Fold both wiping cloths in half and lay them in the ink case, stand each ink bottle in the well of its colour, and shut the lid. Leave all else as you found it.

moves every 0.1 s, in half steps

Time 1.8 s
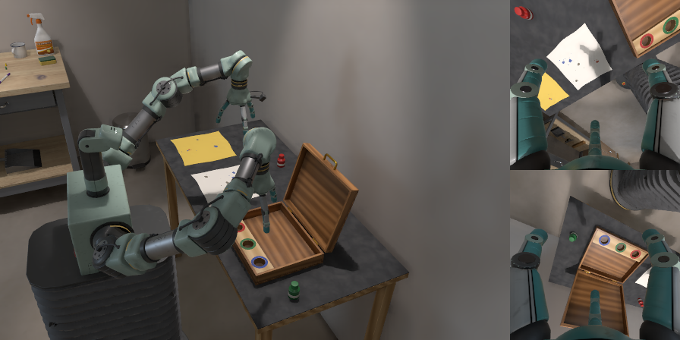C535 R508718512500600500466500594142t500418647i571541647m429541647e479686453 L490715642500600500534500406142t500582647i571459647m429459647e424679630

R498498500 L496498499
B501503500
B502511502
B504521503
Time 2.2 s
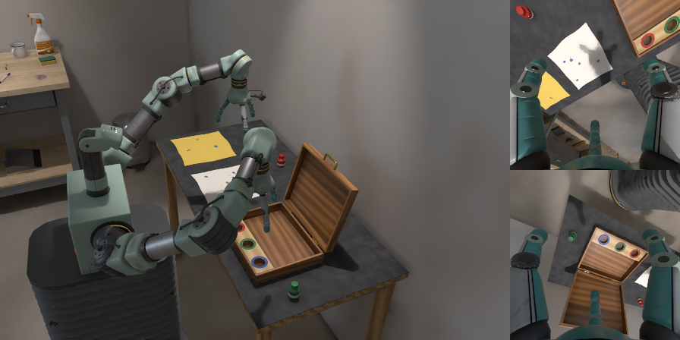C535 R508719514500600501466499594142t500418647i571541647m429541647e479686456 L490714644500600501534501406142t500582647i571459647m429459647e424679632

B506532505
B509542507
R494496509 B510550508
B511556508
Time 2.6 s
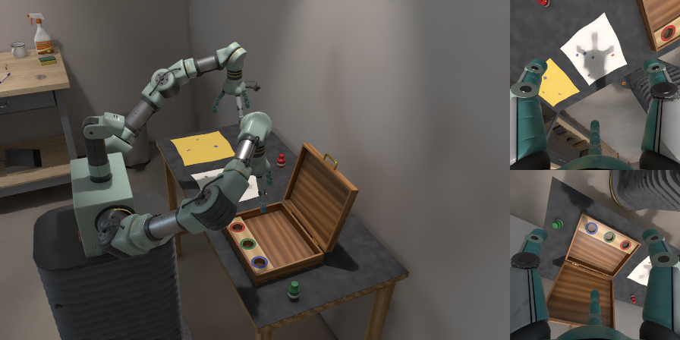C535 R505718538500600500464500593142t500418647i571541647m429541647e478685475 L484715667500600500536500407142t500582647i571459647m429459647e419679650

B512561509
B513564510
B513566510
B513565510
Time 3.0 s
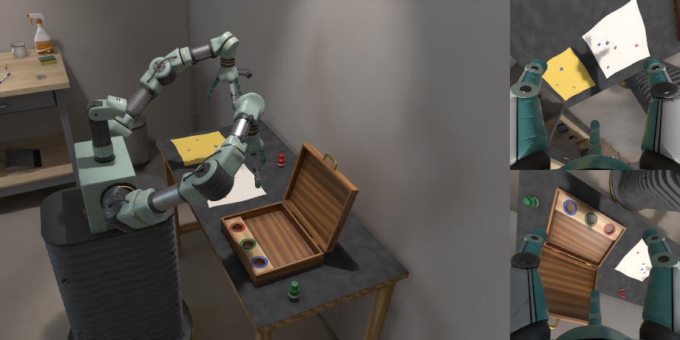C535 R500718569500600500461500592142t500418647i571541647m429541647e475686505 L475714698500600500539500408142t500582647i571459647m429459647e411679679

B512563510
B511559510
B510553508
B509545507
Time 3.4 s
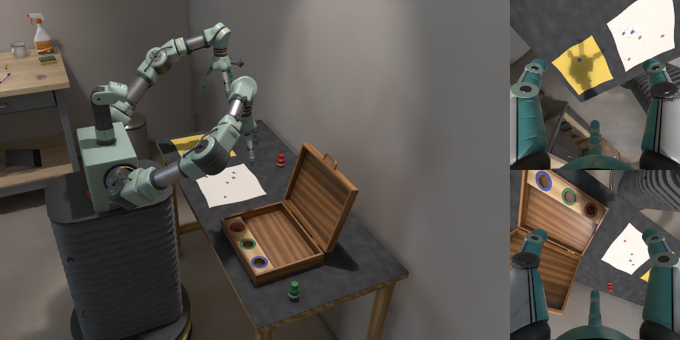C535 R494718598500600499459500591142t500418647i571541647m429541647e472685533 L466715726500600499541500409142t500582647i571459647m429459647e403679705

B507536506
B505526504
B503515502
hold
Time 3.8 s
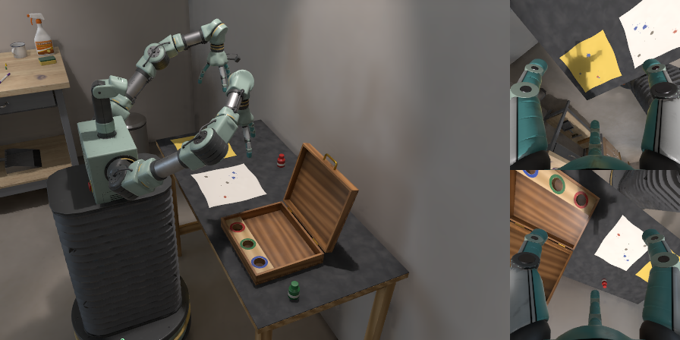C535 R492718609500600500458500591142t500418647i571541647m429541647e470686546 L463715737500600500542500409142t500582647i571459647m429459647e399679717

hold
hold
L496500499
hold
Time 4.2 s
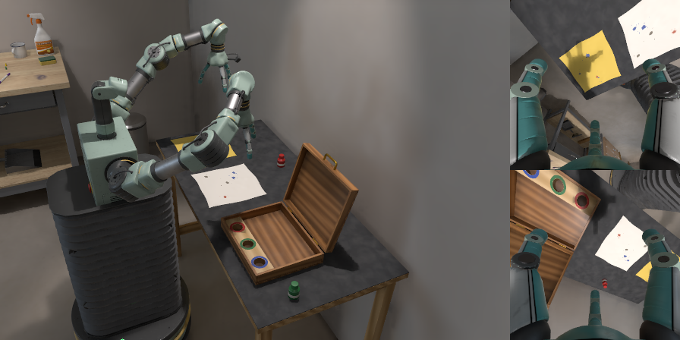C535 R493718608500600500458500591142t500418647i571541647m429541647e470685547 L463714735500600500542500409142t500582647i571459647m429459647e399679718

hold
hold
hold
hold
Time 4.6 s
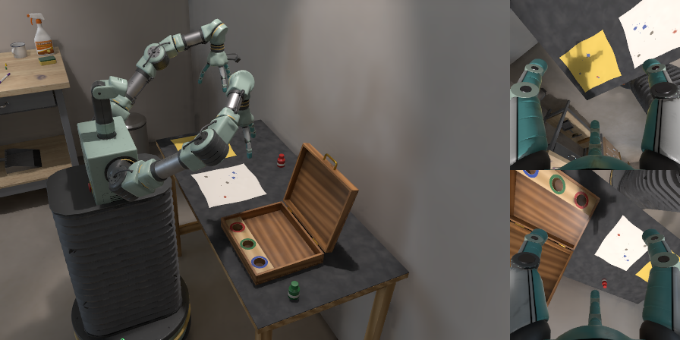C535 R492718608500600500458500591142t500418647i571541647m429541647e470685547 L463715736500600500542500409142t500582647i571459647m429459647e399679718

hold
hold
hold
R493504503t500506500i495497500m505497500 L494506491500486500500t500494500i495503500m505503500
R489510506t500512500i490494500m510494500 L491512480500468500500t500488500i489506500m511506500
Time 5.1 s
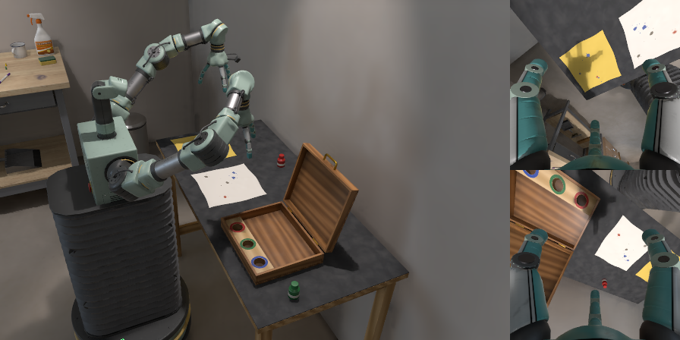C535 R492719608500600500458500591142t500420647i570540647m430540647e470686547 L463715735500600500544500410142t500581647i570460647m430460647e398679718

R483520513t500511500i490494500m510494500 L486524465500444500500t500489500i490506500m510506500
R479528517500502500500t500509499i491495499m509495499 L483532456500426500500t500491500i491505500m509505500
R476534520t500506500i491495500m509495500 L481538448500412500500t500494500i490506500m509506500
R476536522t500505500i490495500m510495500 L481540446500404498500t500495500i490506500m510506500
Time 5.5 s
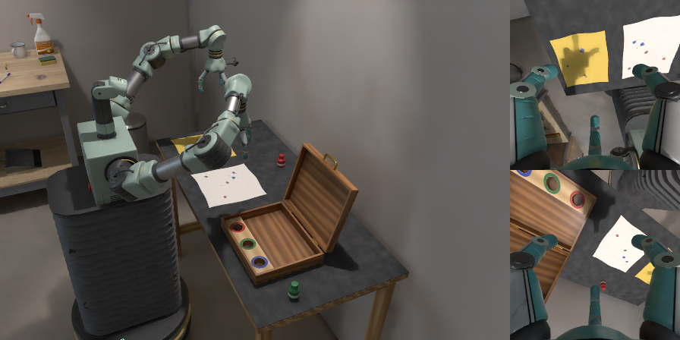C535 R489723611500600500459500591116t500433647i557533647m443533647e472689547 L461720728499600500576500435116t500567647i557467647m443467647e393680723

R476536522t500506500i490494500m510494500 L482540444500402498500t500495500i491506500m510505500
R474536522500502500500t500507500i490494500m510494500 L482540444500402500500t500493500i490506500m510505500
R474536522t500508500i490494500m510494500 L480540444498402500500t500492500i490506500m510506500
R473536524t500508500i490494500m510494500 L480542444498400500500t500492500i490505500m510506500
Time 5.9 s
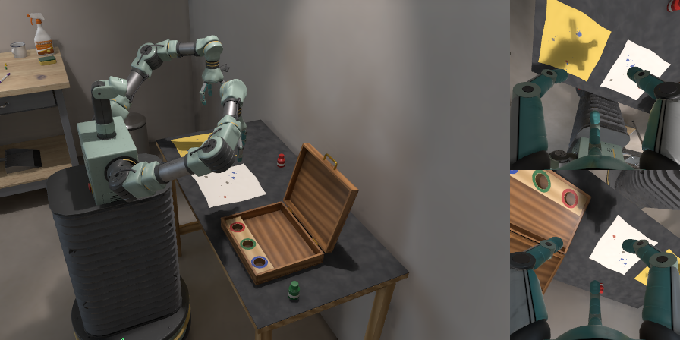C535 R485730615500600500459500591092t500441647i545526647m455526647e475694549 L458728719500600500599500488092t500559647i545475647m455474647e390683729

R473538524t500508500i490494500m510494500 L480542444500400500500t500492500i490506500m510506500
R474538522t500508500i491495500m509495500 L482542444500400500500t500491500i491505500m509505500
R476538522502502500500t500509500i496497500m504497500 L482540442500402500500t500491500i495503500m505503500
R476536522t500511500i497498500m503498500 L482540442498402500500t500490500i497502500m503502500
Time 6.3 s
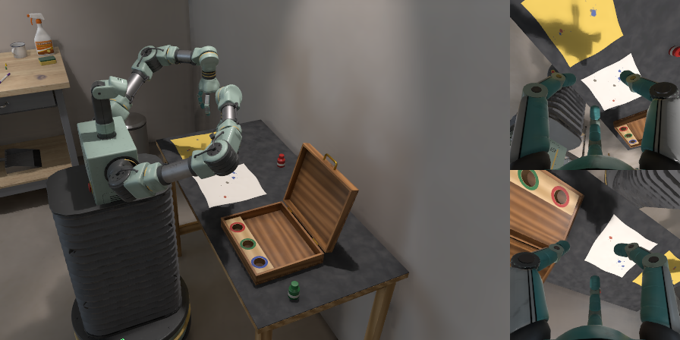C535 R481737619500600500460500592069t500451647i535520647m465520647e478698552 L455736709500600501588500547070t500548647i535480647m465480647e390688732

R474536522t500504500 L482540444498402500500t500496500
R474536522500502500500t500507499i487493497m513493497 L482542444500400500500t500492499i488507497m512507497
R474536522t500503500i499500500m501500500 L482542444500400500500t500496500i499500500m501500500
R476536522t500508499i493496498m507496498 L482540444500402500500t500492499i493504498m507504498
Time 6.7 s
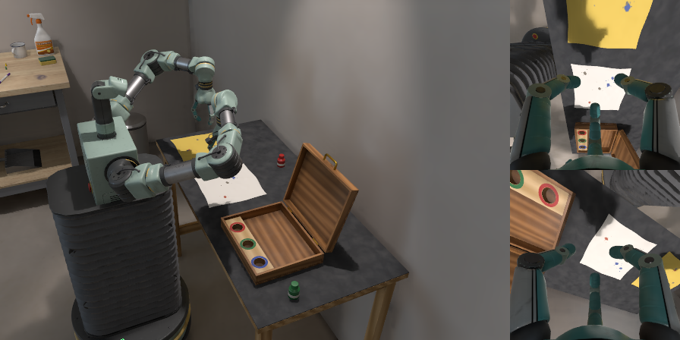C535 R477744623500600500461500592053t500460646i528516646m472516646e481703556 L452743699500600501546500589054t500540647i528484646m472484646e392693734

R476536522t500502500i505503501m495503501 L482540444498402500500t500498500i505497501m495497501
R476536520 L481540446498406500500
R478532518500502500500i505503501 L482536450500414500500
R479526517 L485530457500426500500
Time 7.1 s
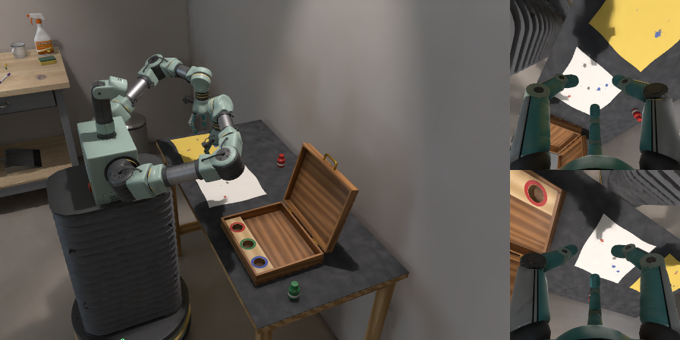C535 R473751627500600500461500592058t500462646i532518646m468518646e483708560 L449751690500600500491500600058t500538646i532482647m468481647e396698735

R483520513 L488522467500442500500
R488514508 L492516476498458500500
L494508487
R496502501 L497502493500490500500
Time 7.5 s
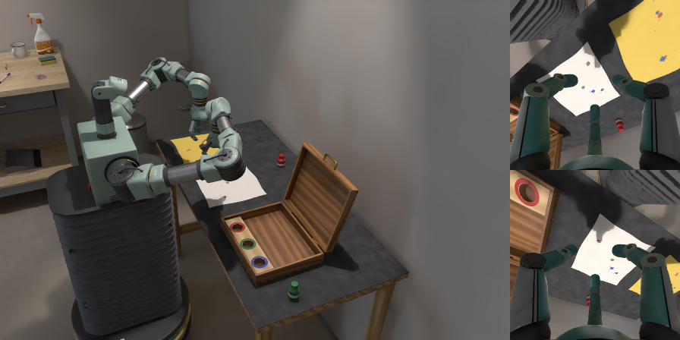C535 R471754629500600500462500592059t500462646i533519647m468519647e484710562 L448754685500600500463500593059t500538646i533481647m467481647e399701734

hold
hold
hold
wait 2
R496496497 L494496499
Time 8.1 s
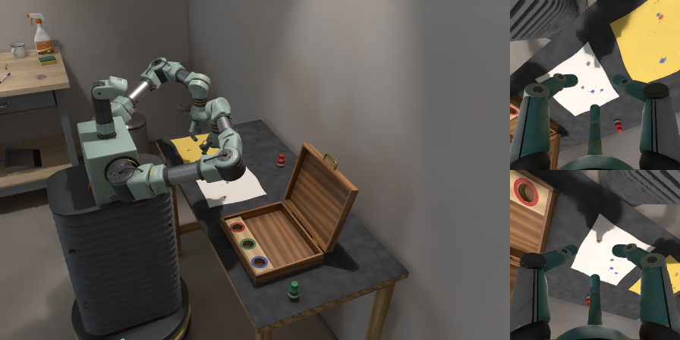C535 R471754629500600500462500592059t500462646i533519647m468519647e484710562 L448755685500600500462500592059t500538646i533481647m467481647e399701734

hold
hold
L498496498
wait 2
R506512501 L506514503
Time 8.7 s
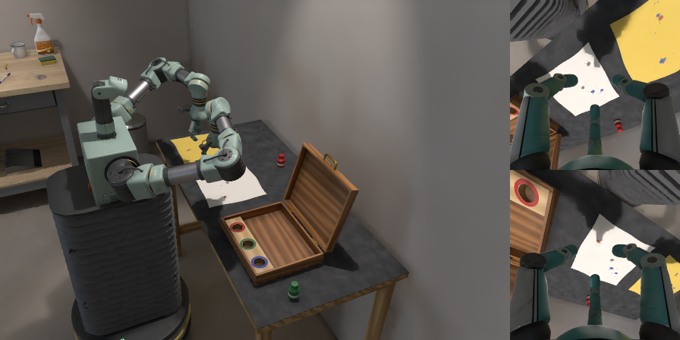C535 R471754629500600500462500592059t500462646i533519647m468519647e484710562 L448754685500600500462500592059t500538646i533481647m467481647e399701734

R516532503 L515532507
R532560506 L528560513
R545580510 L540580517
R553596511 L545596520
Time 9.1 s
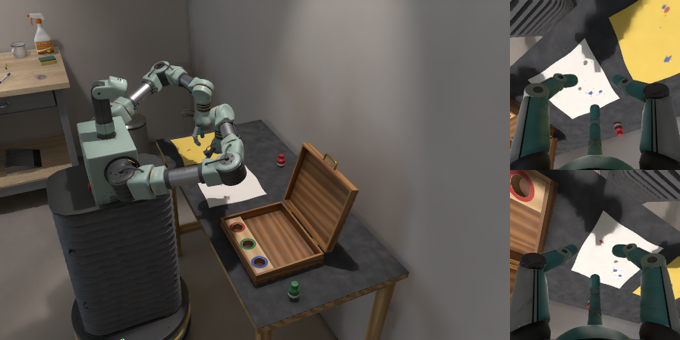C535 R476763630500600500462500592059t500462646i533519647m468519647e485716562 L452763687500600500462500592059t500538646i533481647m467481647e402707735

R555602512 L549602523
R555604512502498498500 L549604523500498500500
R553604511 L549602523
R547600510 L542598518500498498500
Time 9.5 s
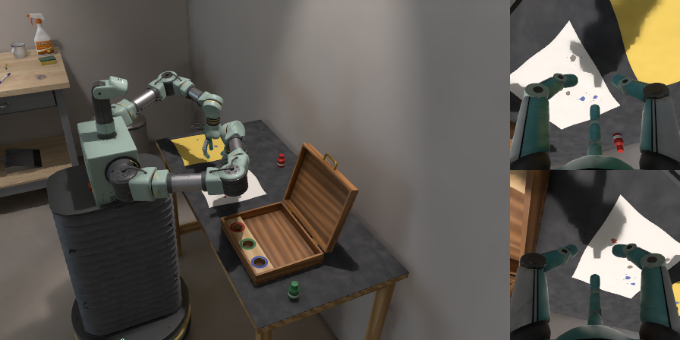C535 R486782633500600500461500592059t500462646i533519647m468519647e487727562 L461782691499600500461500592059t500538646i533481647m467481647e407718735

R537590507 L532590514
R524576504 L519578509
R510562502 L509564506
R502548500 L502548502
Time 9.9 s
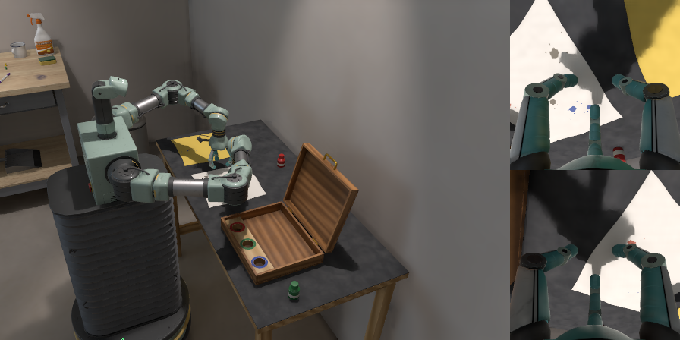C535 R491797634500600500461500592059t500462646i533519647m468519647e487737563 L466797693500600500461500592059t500538646i533481647m467481647e410728734

R498538500 L498536500
R498522500 L498522498
hold
hold
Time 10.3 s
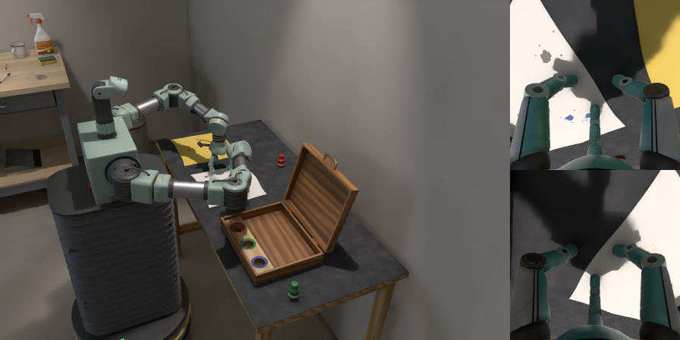C535 R491802634500600500461500592059t500462646i533519647m468519647e487740563 L466802693500600500461500592059t500538646i533482647m467481647e410731734

hold
R498498500t500508500i493496500m507496500 Lt500492500i493504500m507504500
R498498502t500511500i490494500m510494500 L498498498t500488500i489506500m510506500
R497498504t500511500i490494500m510494500 L501498496t500488500m511506500
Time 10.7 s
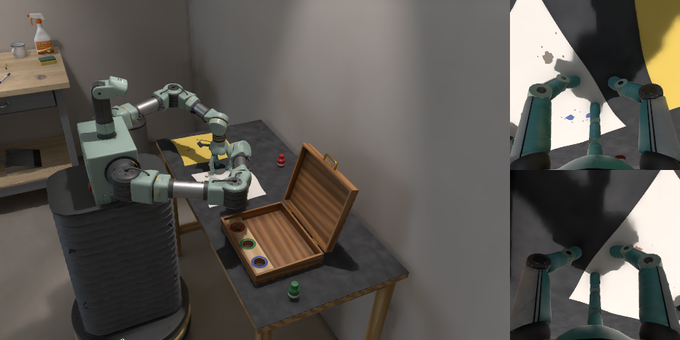C535 R491802634500600501461499592044t500470646i527516647m474515647e487740564 L466802693500600500461500592045t500529647i528484647m473485647e410731734

R497500504t500511500i489494500m511494500 L501500496t500488500i488506500m511506500
R497500504t500511500i489494500m510494500 L501500496t500490500i489506500m510506500
R497500504t500507498i489494496m510494496 L501500496t500492497i488506495m510506495
R499500504t500502500i498500499m503498499 L503500496t500498500i498500499m503502500
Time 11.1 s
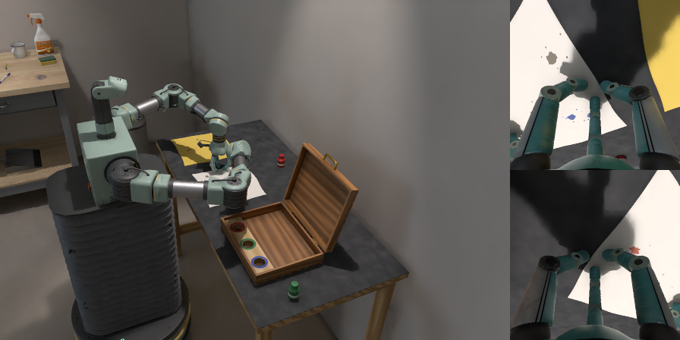C535 R491802635500600501461500592020t500482645i516509646m486508645e487740564 L467802692500600500461500592019t500517645i516491645m485492645e411731733

R499500506t500504498i492496496m507496497 L501500496t500494498i491505496m508504497
R495496505t500514494i483490491m517490491 L499496494t500486494i482510491m518510491
Rt500501501i498499502m499501502 L499496494t500500501i498501501m499499501
R493496503t500502500i497498499m503498499 L499496494t500498500i497502499m504502499
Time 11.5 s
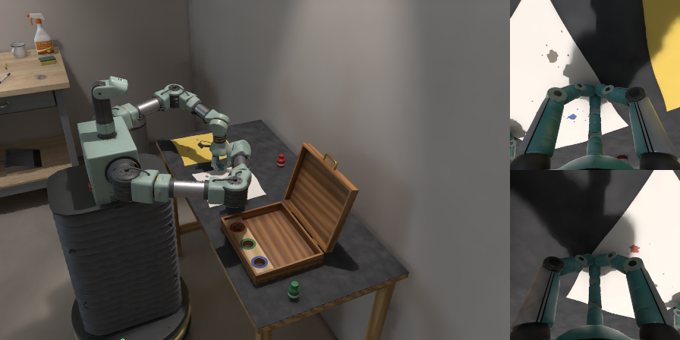C535 R491802636500600500461500592005t500488644i509505643m492504643e487740565 L467802691500600500461500592005t500511644i509495643m492495643e411731733

R495498503t500509496i489494493m511494493 Lt500508504i507495505m491495505
R497498504t500496502i505503503m494504503 L501498496i505497503
R497498504 L501498494
R495498503
